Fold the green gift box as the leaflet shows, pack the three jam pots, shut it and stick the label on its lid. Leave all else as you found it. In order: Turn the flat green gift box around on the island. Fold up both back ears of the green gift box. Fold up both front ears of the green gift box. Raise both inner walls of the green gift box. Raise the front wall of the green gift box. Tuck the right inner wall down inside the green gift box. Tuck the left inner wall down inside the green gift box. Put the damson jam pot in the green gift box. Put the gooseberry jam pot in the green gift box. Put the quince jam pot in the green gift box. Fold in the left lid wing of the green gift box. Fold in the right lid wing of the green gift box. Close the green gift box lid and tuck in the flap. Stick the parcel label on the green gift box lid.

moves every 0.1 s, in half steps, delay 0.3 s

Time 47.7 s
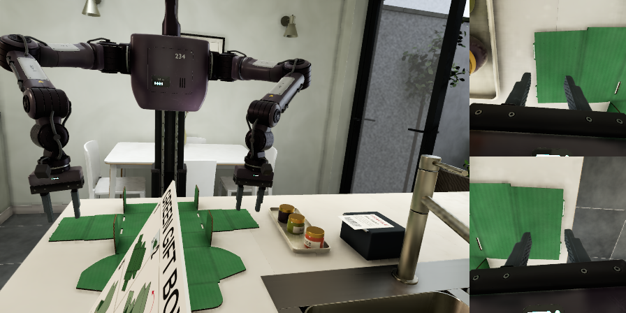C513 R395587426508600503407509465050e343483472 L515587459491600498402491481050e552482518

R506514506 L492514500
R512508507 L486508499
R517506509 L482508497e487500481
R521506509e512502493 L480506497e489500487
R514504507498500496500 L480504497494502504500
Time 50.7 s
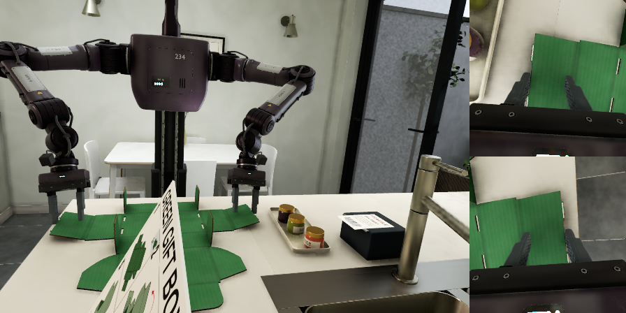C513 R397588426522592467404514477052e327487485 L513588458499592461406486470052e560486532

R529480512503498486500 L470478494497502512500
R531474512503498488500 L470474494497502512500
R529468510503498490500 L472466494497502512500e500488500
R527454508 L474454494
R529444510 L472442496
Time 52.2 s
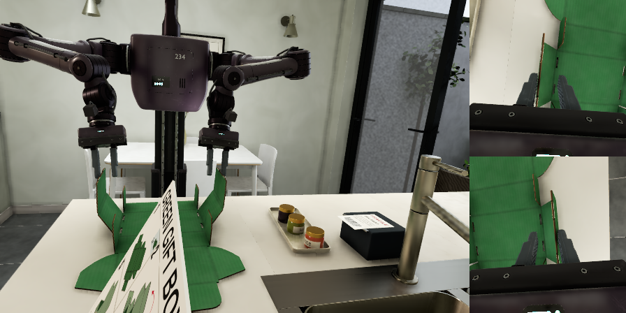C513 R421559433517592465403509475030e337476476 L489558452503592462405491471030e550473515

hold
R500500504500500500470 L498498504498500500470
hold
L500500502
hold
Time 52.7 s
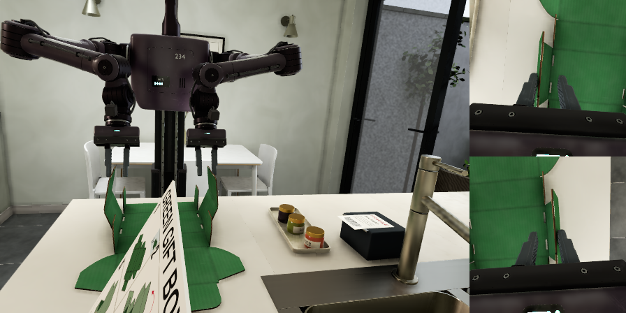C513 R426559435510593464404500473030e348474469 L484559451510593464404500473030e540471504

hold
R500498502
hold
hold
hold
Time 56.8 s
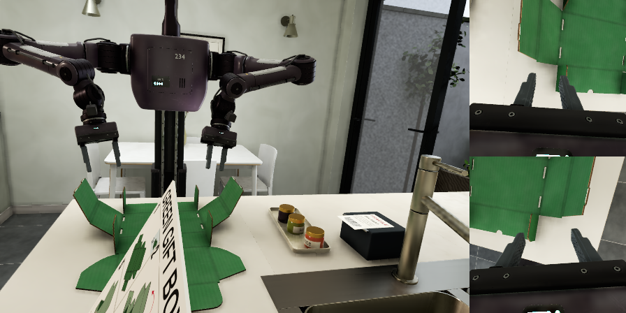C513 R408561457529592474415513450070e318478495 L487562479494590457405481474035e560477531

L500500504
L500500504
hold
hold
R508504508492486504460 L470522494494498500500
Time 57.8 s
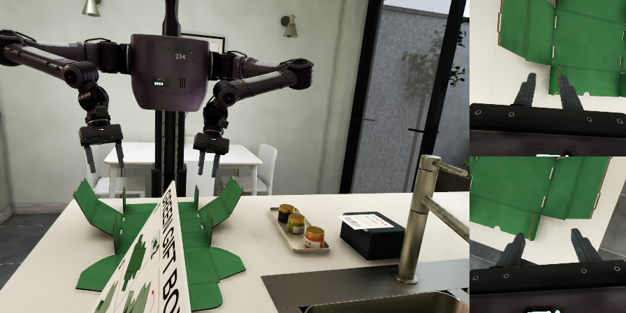C513 R411562459529591471422505438066e319478493 L480569477495587452406480474035e556481523

R527510518481468511500 L500556498483498481500e476556493
R527510514481468511500 L504550498485498479500e469540484
R525512513483470511500 L504542494489498475500e465546480
R523512513483472511500 L502534494491498475500e465548488
R513506509488482507500 L500520498e480526495
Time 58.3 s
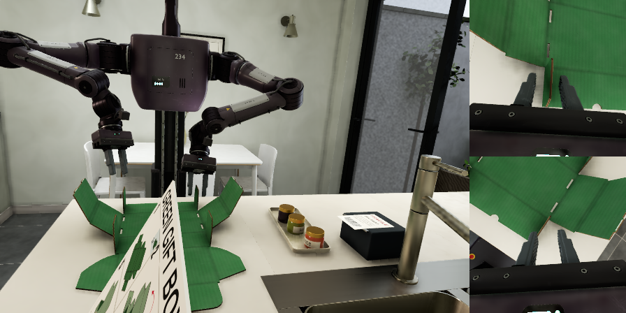C513 R417566462529588463444484419030e324480487 L474585474507579440404488474035e547498516

R504500506 L502506502498500496500e494506498
Le498498500
L500498504500500500465
L500498502
hold
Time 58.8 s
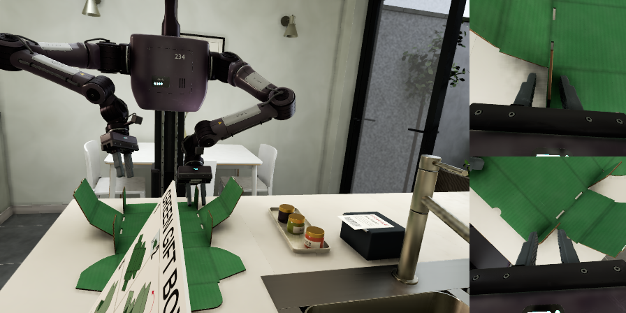C513 R421568464530586459459472413030e328481483 L475591473518574436404500473035e541507514

hold
hold
hold
hold
hold
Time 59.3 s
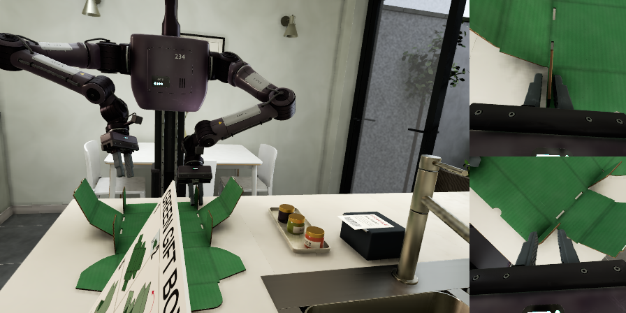C513 R421568464530586459459473413030e328481483 L475591473518574436404500473009e541507514

R502500502498498500500 L498498502502500500500
R510504505492488504500 L498496500512500503500e510530533
R519508511486478509500 L500494500522500507500e509556558
R525510515485472511500 L504494498529500508500e495570558
R525510515483468511500 L506494498533500508500
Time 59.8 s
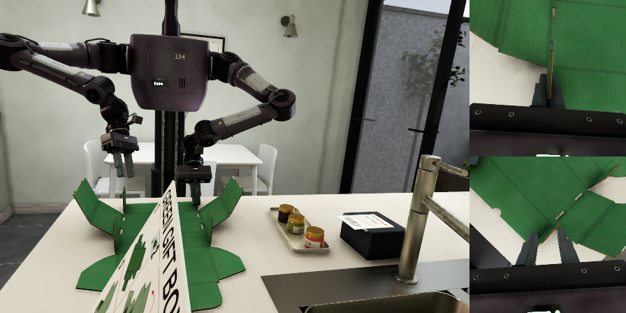C513 R422568464531586458461471413030e328482483 L474591473518576437404501473002e541508515

R525510515481468511500 L506494498535500508500e468538502
R525510515481468511500 L504496498535498508500e479484455
R525512515481470511500 L502496496535498508500e490452436
R525512513481470511500 L504496496537500508500e495444440
R527510514481468511500e519508487 L504494496537500510500e493448448
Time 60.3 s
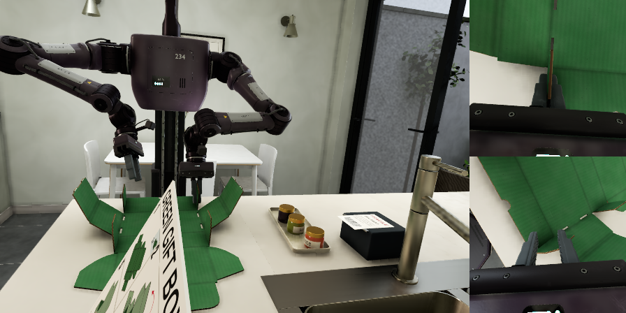C513 R428571467534582454489455412030e333484480 L475589472510591460403500474002e539523525

R527510516483468511500e510520495 L504496496537498510500e491454456
R519508513486478507500e504518500 L502496496535498510500e486458459
R508502506494490502500 L502498498535500508500e482460461
L502498498535500508500e478462461
L502498498535500508500e472464462
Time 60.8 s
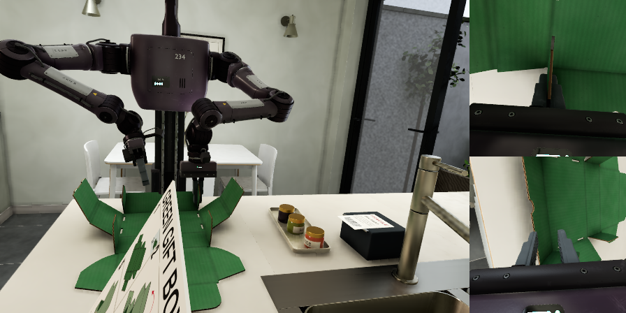C513 R434574470539578451517442421030e338487476 L475588471503599488404500474002e537510512

L502498498524500507500
hold
hold
R500498504
L500500502502500500500
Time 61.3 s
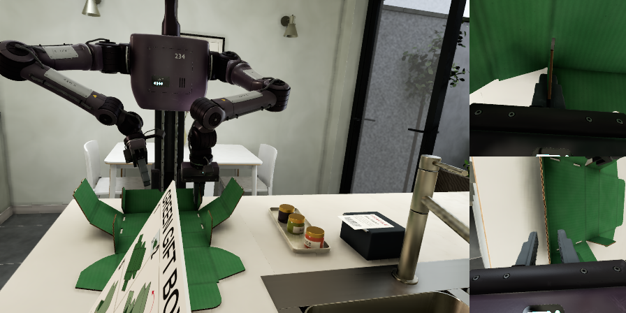C513 R435575471540577451521440423030e338488476 L476587469495598518403500474002e533500503

R502504500
R510516491
R515526485
R517532483
R517532481
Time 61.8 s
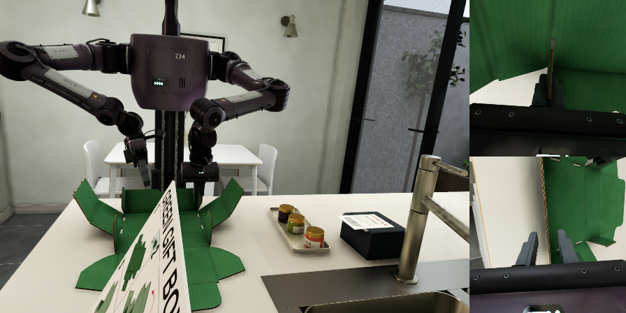C513 R436575470540577451521440423030e338488476 L476587469495598518403500474002e532500503

R517530481
R513526485
R508514494
hold
R500498502
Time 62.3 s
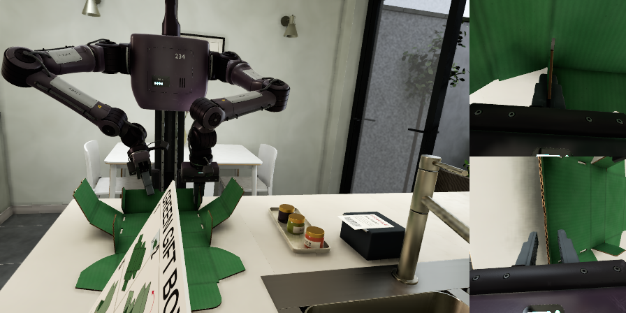C513 R440584465540577451521440423030e344492473 L476587469495598518403500474002e532500502

R500498502500500500470
hold
hold
hold
hold
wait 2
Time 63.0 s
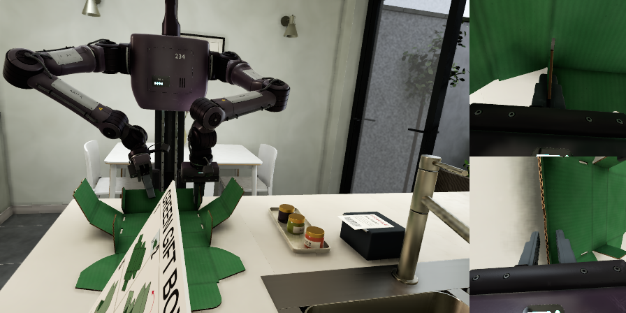C513 R441585464540577451521440423017e346493473 L476587469495598518403500474002e532500503

hold
L500500504500500500528
hold
hold
hold
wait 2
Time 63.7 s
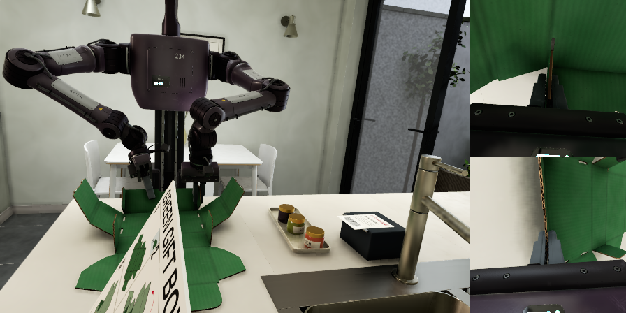C513 R441585464541577451521440423003e346493472 L476587469495598518403500474013e532500503

L502492496e495486490
L507468480e495462482
L510444463e493446478
L512436459e489438477
R500502502504500502500 L513444453496500498505e487436479
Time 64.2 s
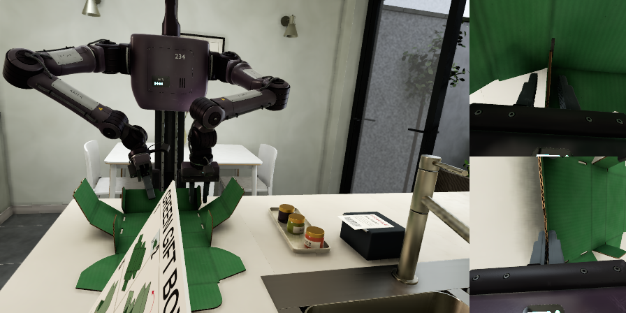C513 R441585464541577451521440423003e346493472 L476586468495598518403500474030e532499502

R502500498516500505500 L520470429484500495500e483450481
R502496494529500508500 L527494408474500494500
R502496492535500510500 L530504400467500492500
R501496490537500510500 L530504400467500490500
R502498492537500510500 L528504402467500492500
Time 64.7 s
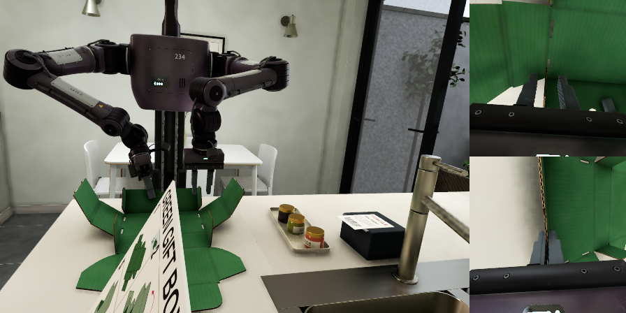C513 R441585464540579454522443421003e346493473 L480573455497599513404500474030e530484497

R502500492535500510500 L525510410472500494500
R502500494535500510500e533486482 L518526433482500495500e471510486
R502502492535500510500 L513540455494500498500
R502504492535500510500 L508546469500500500500
R502504494531500508500 L505544482504500502500
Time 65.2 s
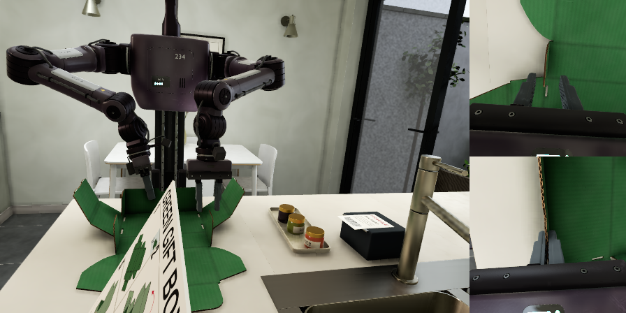C513 R442583461532593482525473407003e350491470 L487575428504599485404500474035e526484495

R500504500516500505500 L502524492
hold
hold
hold
hold
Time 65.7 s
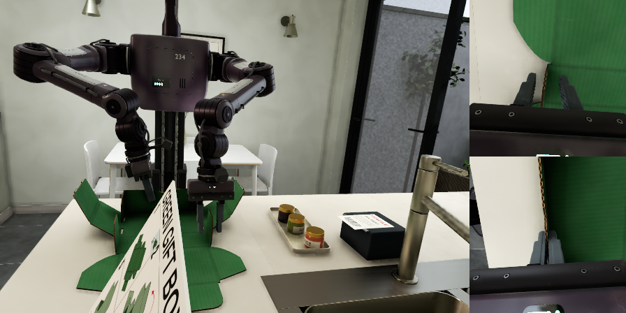C513 R443583458525597507526501404003e357489467 L490586419504599485404500474035e518489491

hold
L500500502500500500494
L500500504
hold
hold
L500498502500500500494
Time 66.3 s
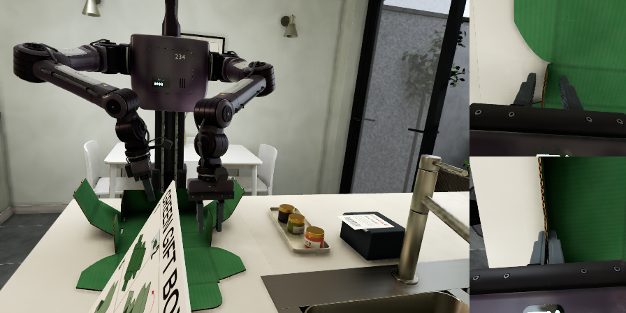C513 R443583458525597507526500403003e357489467 L490585419504599485404500474035e518489491

hold
L500498504500500500494
hold
L500498504500500500494
L500498502
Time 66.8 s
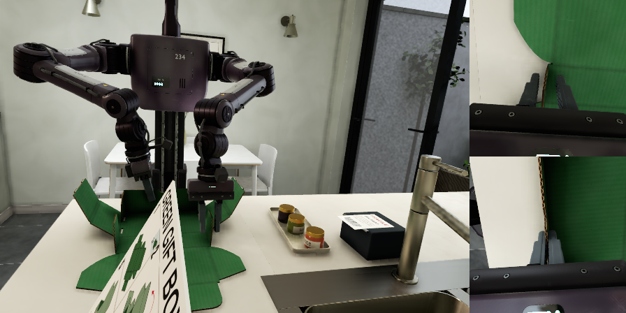C513 R443583458525597507526500403003e357489467 L490585419504599485404500474025e518489491

L500498502500500500495
hold
L500498504498500500497
hold
hold
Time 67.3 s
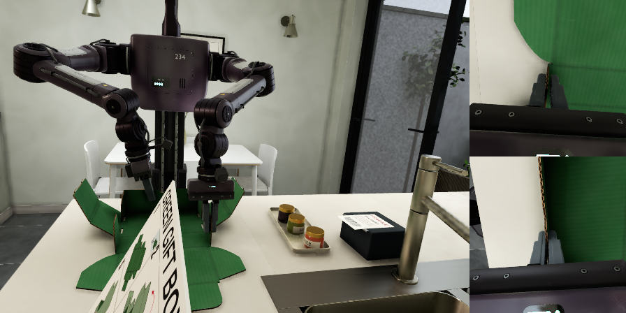C513 R443583458525597507526500403003e357489467 L490585419504599485404500474007e518489491

L500496506492500496500
L498490508480500493497
L499486512471500492500
L499484514467500492500
L497486514467500492504
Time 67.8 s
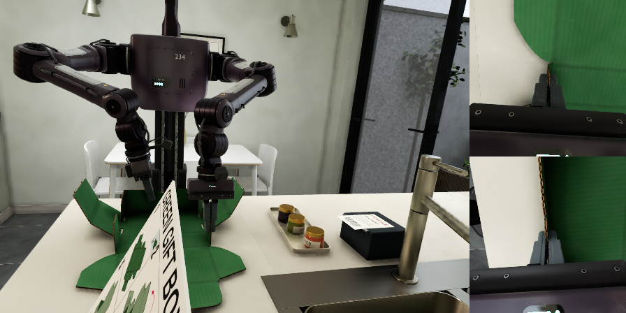C513 R443583458525597507526500403003e357489467 L489585419505598482404500474002e520488492

L497486514467500492500e527494516
L497488514469500492500
L497488514469500492500
L495488514467500492500
L495490516467500492500
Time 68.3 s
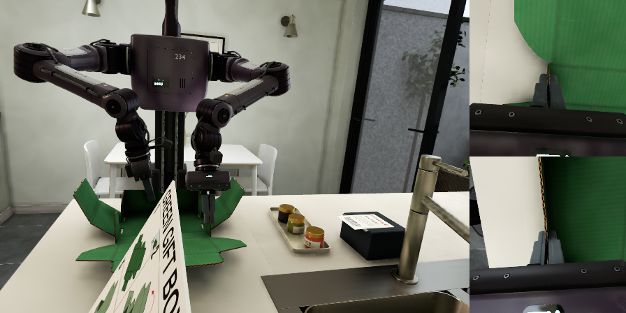C513 R443583458525597507526500404003e357489467 L489581422513589455404500473002e531487498

L493492522478500493500
L492494531e513518513
R500506500 L488498535e515522515
L486502539e509512510
L480506541
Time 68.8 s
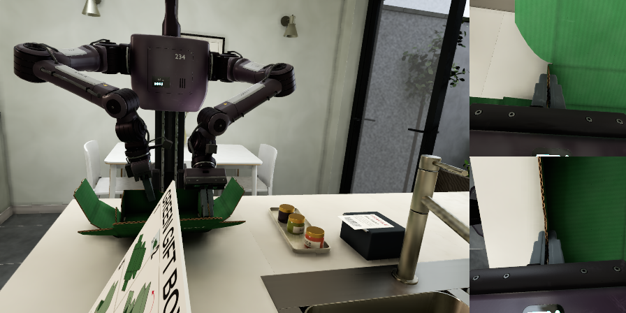C513 R443583458525597508527501404003e357489467 L488579426519572433404500473002e536488502

L476508543
L476514543506506502504
L478520541504508502500
L480526539502508500500e505516510
L482532533500506500500e500516504
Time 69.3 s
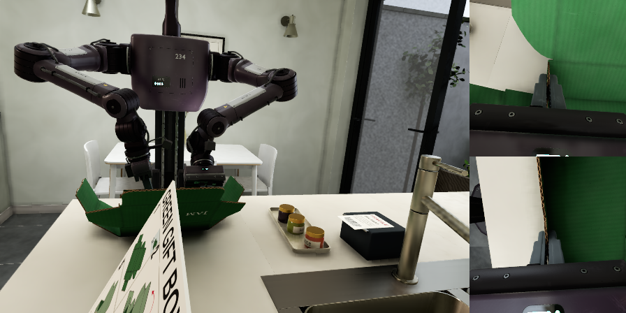C513 R442583460524596510529503404003e357488467 L487578433522569431405500470003e539491504

L483538525496506498500e487506491
L487542517496506498500
L490538509498506500500
hold
hold
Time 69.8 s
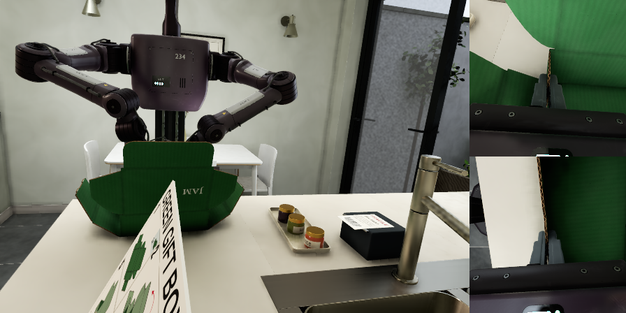C513 R442583460524597509528502404003e358489467 L485581441523563426404500471003e539494505

hold
R500500502500500500500
hold
hold
hold
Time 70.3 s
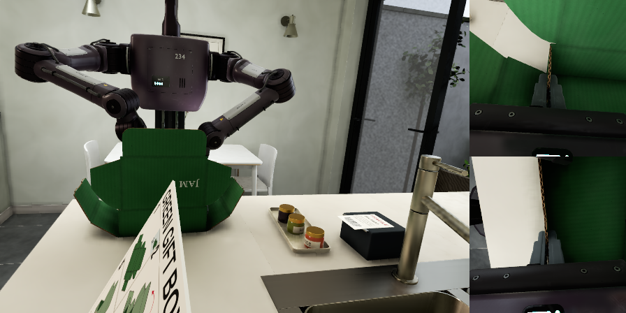C513 R442583459525597509526502404003e358489467 L483583442522560423404500472003e536492503

hold
R500500500500500500527
hold
hold
hold
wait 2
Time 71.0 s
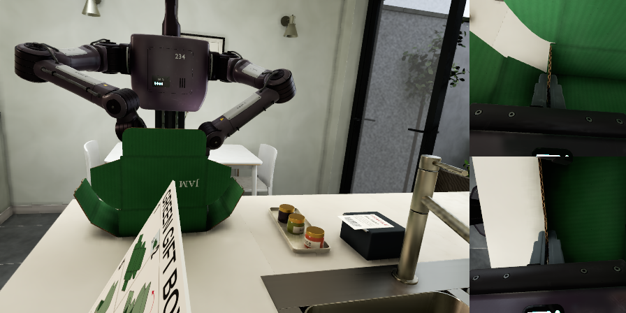C513 R442583459525597509527502404007e358489467 L483584442522561423404500473002e536492503

R496478498498500500500
R486440495496500500500
R473420488500510498500
R459422484504524496500
R451434481508538494500
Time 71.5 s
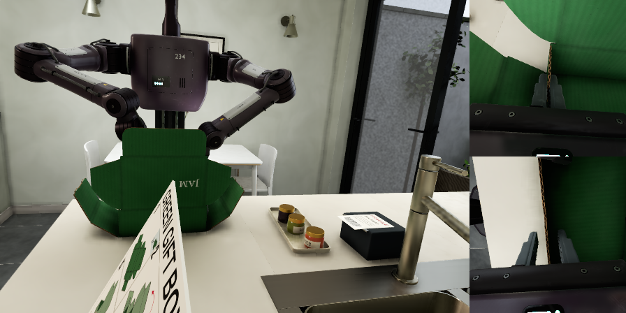C513 R442581459525597508527501404030e357488467 L483584442522561423404500473002e536492503

R447448479512546491500
R448460475512548491500e440488536
R448466473512550491500e444490537
R448472469509550489532e443496545
R448482469507550488500e447502545
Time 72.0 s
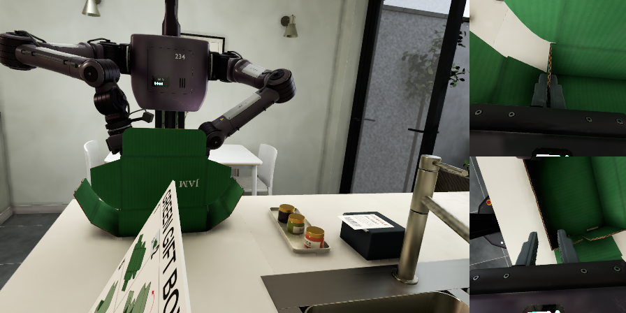C513 R431562454531595505501505400030e341481473 L483584442522561423404500473002e536492503

R448490465505550490500
R448496463505550488500
R448500461505552488500
R448502459503552488500
R447504457501550488500
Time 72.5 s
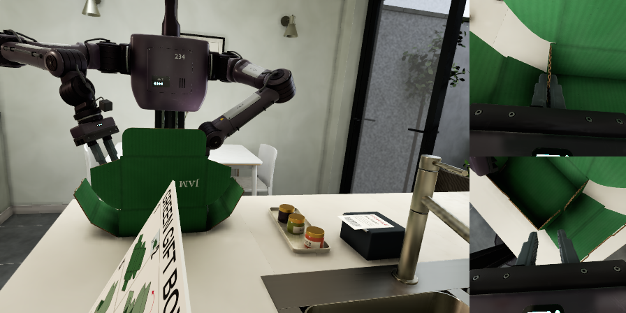C513 R416556445540591495456515412034e326480486 L483584442522561424404500473002e537492503

R446506459501550488500
R448506459503550488500
R448506459503550488500
R456518460501544488500
R470542464502534492500
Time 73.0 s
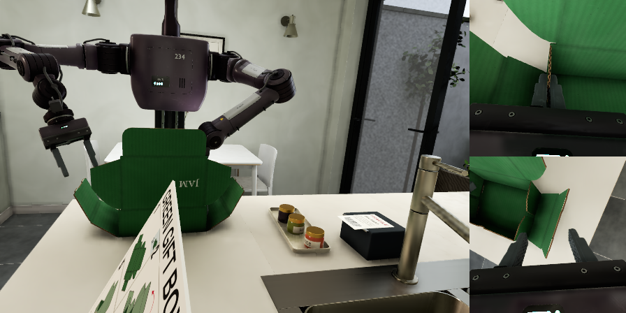C513 R401557434545586477422525443062e316481498 L483584442522561424404500473002e537492503

R488564471502522496500
R507574478500510498500e520516467
R511560487e518512471
R508526494e509512487
Re504506496
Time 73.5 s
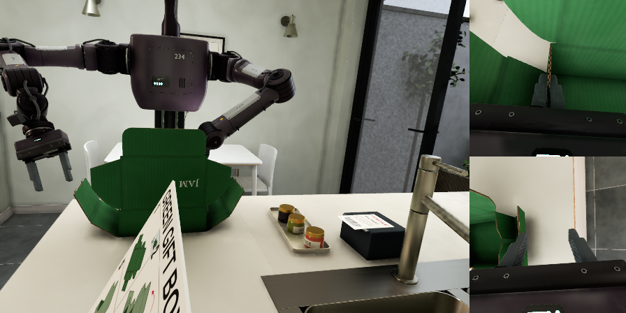C513 R391565423542583464409534475062e315484501 L483584442522561424404500473002e537492503

hold
hold
hold
hold
hold
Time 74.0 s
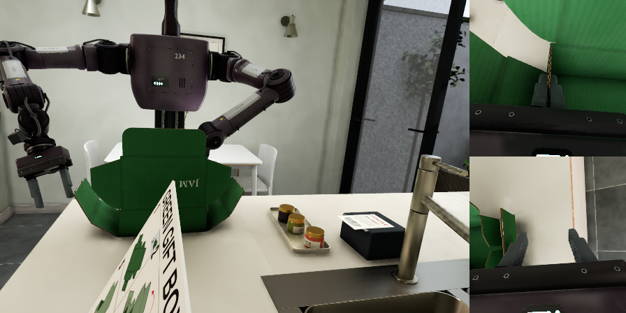C513 R392574421541583463409534475062e317486498 L483584442522561424404500473002e537492503

R504498502
hold
R504498500
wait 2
R521490509
R541480518
R549472519
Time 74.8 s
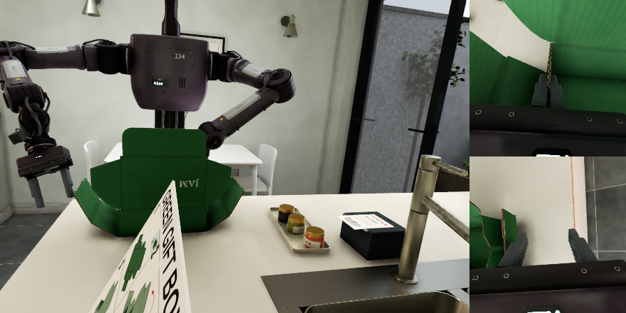C513 R393573421541583463409534475062e317486498 L483584442522561424404500473002e537492503

R549472515
R547474513
R549478515
R553482515
R553486515
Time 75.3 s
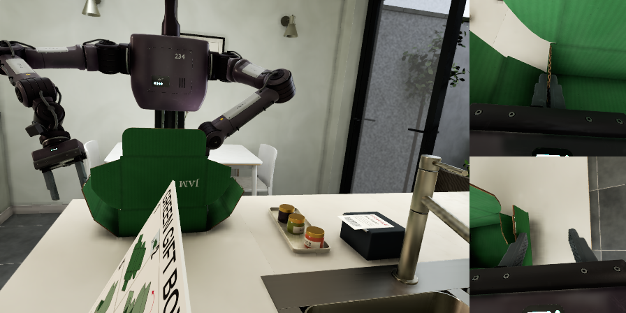C513 R402568425541583463409534475062e318486495 L483584442522561424404500472002e537493503

R555490515e524498469
R555496517e526502468
R553502515e528512470
R553508515e530514470
R549520515e530516472
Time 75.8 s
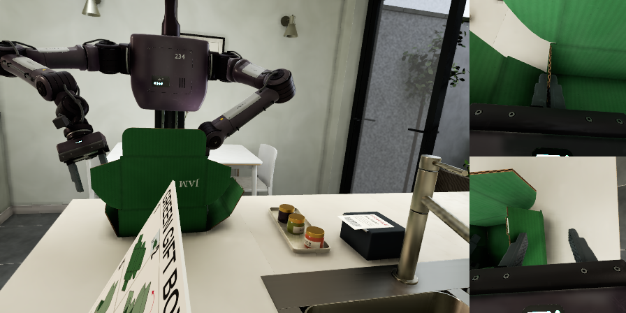C513 R416564428541583463409534475062e323486489 L483584442522561424404500472002e537492503

R543530514e533516474
R533540510
R525544509498500504494
R516548507495500516500
R512546505494498526484
